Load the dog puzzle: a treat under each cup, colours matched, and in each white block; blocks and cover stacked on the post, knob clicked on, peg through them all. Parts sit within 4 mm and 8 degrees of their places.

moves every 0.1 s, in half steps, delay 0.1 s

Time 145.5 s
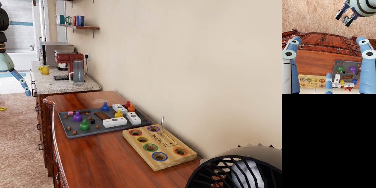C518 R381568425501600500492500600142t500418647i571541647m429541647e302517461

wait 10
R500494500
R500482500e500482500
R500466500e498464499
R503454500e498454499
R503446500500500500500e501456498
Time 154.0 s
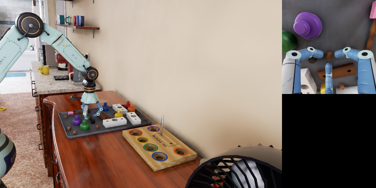C518 R435629524500600500518500598032t500476633i521512632m479512632e379511489

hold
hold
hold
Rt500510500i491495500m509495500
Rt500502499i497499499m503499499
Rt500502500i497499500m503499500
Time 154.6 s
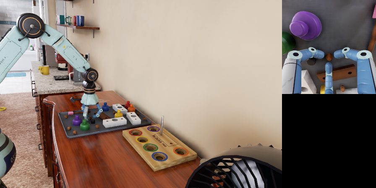C518 R435630524500600500518500598023t500481633i517510633m483510633e380511489

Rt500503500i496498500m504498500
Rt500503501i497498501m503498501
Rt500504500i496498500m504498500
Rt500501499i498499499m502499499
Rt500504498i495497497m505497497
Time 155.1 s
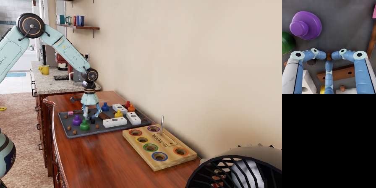C518 R435630524500600500518500598015t500484633i513508632m487508632e380511489

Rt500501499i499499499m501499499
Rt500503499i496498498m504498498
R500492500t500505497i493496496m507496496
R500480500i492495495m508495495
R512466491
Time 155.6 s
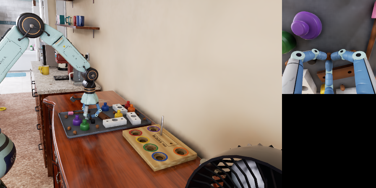C518 R435629524500600500518500598012t500485632i512507632m488507632e380511489

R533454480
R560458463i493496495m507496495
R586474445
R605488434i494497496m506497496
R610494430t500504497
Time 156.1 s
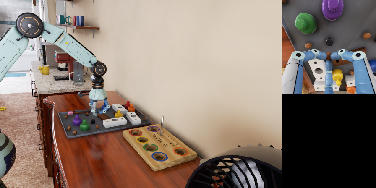C518 R450620514500600500518500598012t500485632i512507632m488506632e382511484

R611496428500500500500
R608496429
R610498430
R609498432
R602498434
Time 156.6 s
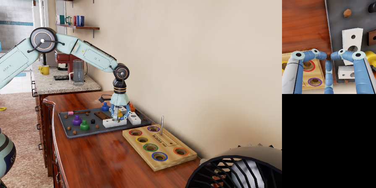C518 R480618495499600500518500598012t500485632i512507632m488507632e400524478

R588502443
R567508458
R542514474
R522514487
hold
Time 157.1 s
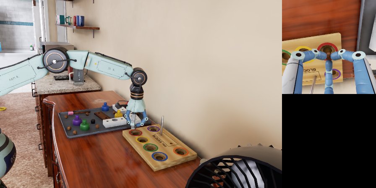C518 R498620483499600500518500598012t500485632i512507632m488507632e414543472

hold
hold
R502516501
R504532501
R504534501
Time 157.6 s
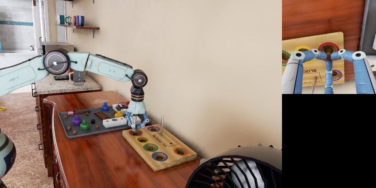C518 R499623483500600500518500598012t500485632i512507632m488507632e415545472

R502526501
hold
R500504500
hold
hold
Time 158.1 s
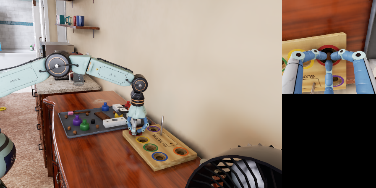C518 R500627483500600500518500598012t500485632i512507632m488507632e416548472

Rt500503498i496497497m505498497
Rt500501499i498499499m502499499
Rt500499500i501501500m499501500
Rt500497500i503502500m497502500
Rt500494500i505503500m495503500
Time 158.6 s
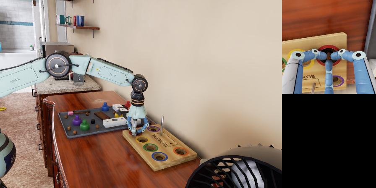C518 R500627483500600500518500598012t500485632i512507632m488507632e416548472

Rt500494500i506504500m494503500
Rm495503501
Ri503502501
hold
R500498500t500500501
R500496500
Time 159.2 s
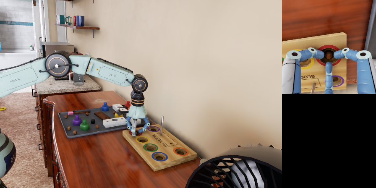C518 R500627483500600500518500598027t500478632i518511633m482511632e416548472

R500492500
R500490500
hold
hold
hold
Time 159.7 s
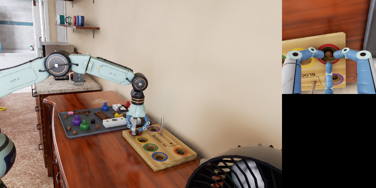C518 R500626483500600500518500598027t500478633i519511633m481511633e416547472

R500480500t500498500i502501500m498501500
R499456502
R494428501
R488408499
R485396496
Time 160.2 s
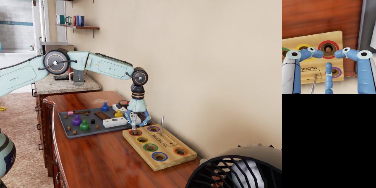C518 R499617483500600500518500598031t500476633i520512633m480512633e414544472

R482388497
R480388497
R481392498
R484406498
R487424498
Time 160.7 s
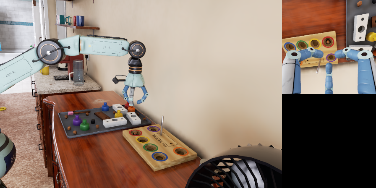C518 R494587482501600500518500598031t500476633i520512633m479512633e409535471

R491444498
R496464499
R497484500
hold
hold
